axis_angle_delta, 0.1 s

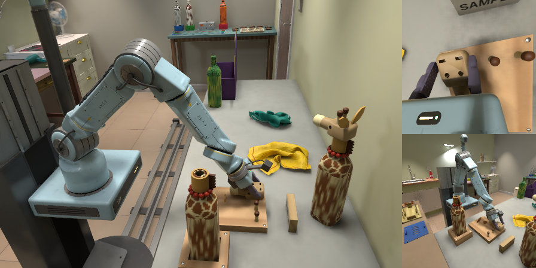R 647 -48 55, 57 0 -82, 0 -100 0, 57. Camera 603 -761 666, -14 86 -49, 99 13 -6

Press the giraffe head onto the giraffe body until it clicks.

position: 0.0 0.0 0.0; gripper: 3.9
